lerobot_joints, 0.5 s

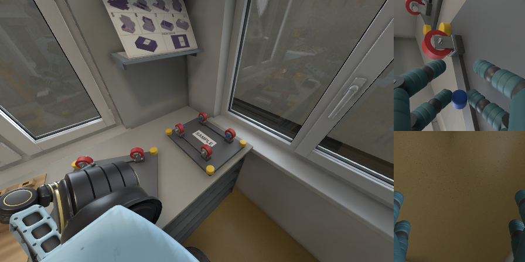R joints 53 92 -120 132 32 -45 56, 173 -338 573, 1 0 -100, 99 16 1, 112, tips 19 -66 131, 19 66 131, -19 66 131, -19 -66 131. L joints -27 -11 108 114 92 -97 -60, 61 540 773, 84 19 -50, -44 -30 -85, 27, tips 19 22 131, 19 -22 131, -19 -15 130, -19 15 130. Torso joints 556. Base. Head 44 41. Camera 110 58 1265, 54 53 -65, 70 -72 0
{"right_j1.pos": 52.9, "right_j2.pos": 92.3, "right_j3.pos": -120.5, "right_j4.pos": 131.8, "right_j5.pos": 32.1, "right_j6.pos": -45.0, "right_j7.pos": 55.7, "right_grip.pos": 100, "right_thumb_x.pos": 18.6, "right_thumb_y.pos": -65.9, "right_thumb_z.pos": 131.1, "right_index_x.pos": 18.6, "right_index_y.pos": 65.7, "right_index_z.pos": 131.2, "right_middle_x.pos": -18.6, "right_middle_y.pos": 65.7, "right_middle_z.pos": 131.2, "right_ring_x.pos": -18.6, "right_ring_y.pos": -65.8, "right_ring_z.pos": 131.2, "left_j1.pos": -27.1, "left_j2.pos": -10.9, "left_j3.pos": 108.5, "left_j4.pos": 113.6, "left_j5.pos": 91.5, "left_j6.pos": -97.2, "left_j7.pos": -60.2, "left_grip.pos": 24, "left_thumb_x.pos": 18.7, "left_thumb_y.pos": 21.9, "left_thumb_z.pos": 131.1, "left_index_x.pos": 18.6, "left_index_y.pos": -21.6, "left_index_z.pos": 131.4, "left_middle_x.pos": -18.6, "left_middle_y.pos": -14.7, "left_middle_z.pos": 129.8, "left_ring_x.pos": -18.6, "left_ring_y.pos": 15.0, "left_ring_z.pos": 129.7, "t1.pos": 556.2, "forward.pos": 0.0, "left.pos": 0.0, "turn_left.pos": 0.0, "pan.pos": 44.1, "tilt.pos": 40.8}

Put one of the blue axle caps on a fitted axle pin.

{"right_j1.pos": 52.9, "right_j2.pos": 92.3, "right_j3.pos": -120.5, "right_j4.pos": 131.8, "right_j5.pos": 32.1, "right_j6.pos": -45.0, "right_j7.pos": 55.7, "right_grip.pos": 100, "right_thumb_x.pos": 18.6, "right_thumb_y.pos": -65.8, "right_thumb_z.pos": 131.2, "right_index_x.pos": 18.6, "right_index_y.pos": 65.7, "right_index_z.pos": 131.2, "right_middle_x.pos": -18.6, "right_middle_y.pos": 65.7, "right_middle_z.pos": 131.2, "right_ring_x.pos": -18.6, "right_ring_y.pos": -65.7, "right_ring_z.pos": 131.2, "left_j1.pos": -22.7, "left_j2.pos": -4.5, "left_j3.pos": 93.4, "left_j4.pos": 114.2, "left_j5.pos": 87.8, "left_j6.pos": -97.9, "left_j7.pos": -84.1, "left_grip.pos": 24, "left_thumb_x.pos": 18.7, "left_thumb_y.pos": 22.4, "left_thumb_z.pos": 131.8, "left_index_x.pos": 18.6, "left_index_y.pos": -21.5, "left_index_z.pos": 131.4, "left_middle_x.pos": -18.6, "left_middle_y.pos": -5.5, "left_middle_z.pos": 126.4, "left_ring_x.pos": -18.6, "left_ring_y.pos": 5.0, "left_ring_z.pos": 125.8, "t1.pos": 556.2, "forward.pos": -0.1, "left.pos": 0.0, "turn_left.pos": 0.0, "pan.pos": 43.9, "tilt.pos": 40.9}
